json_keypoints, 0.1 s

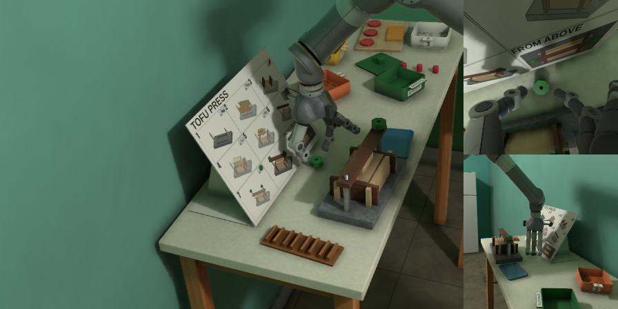R 667 -56 50, 0 0 -100, -29 -96 0, 52, tips 0 -38 175, 30 124 157, 0 36 178, -30 125 157. Base. Camera -20 1197 1015, 51 -66 -55, -83 -54 -12
{"arm": {"points": [666.9, -55.4, 170.2, 677.0, -21.4, 50.1, 656.3, -90.0, 50.3], "thumb": [0.0, -38.4, 175.3], "index": [30.3, 124.1, 157.4], "middle": [0.0, 36.5, 177.6], "ring": [-30.3, 124.6, 157.1]}, "base": [0.0, 0.0, 0.000]}

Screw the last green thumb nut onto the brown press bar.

{"arm": {"points": [666.9, -56.3, 164.6, 677.2, -22.4, 44.5, 656.0, -90.9, 44.7], "thumb": [0.0, -39.1, 175.2], "index": [30.3, 124.0, 157.4], "middle": [0.0, 36.6, 177.6], "ring": [-30.3, 124.6, 157.3]}, "base": [0.1, 0.0, 0.000]}
